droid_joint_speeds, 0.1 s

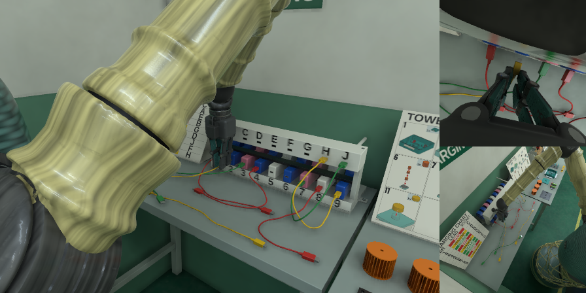R joints 137 15 31 106 -50 -46 61, 734 -86 69, 9 -2 -100, -17 -99 0, 12. Torso joints 501. Base. Camera -48 -472 435, 84 42 -34, 46 -89 2

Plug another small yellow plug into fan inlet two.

[-0.06, 0.01, 0.04, -0.11, 0.08, -0.12, -0.10, 0.93, 0.000, 0.000, 0.000, 0.00]
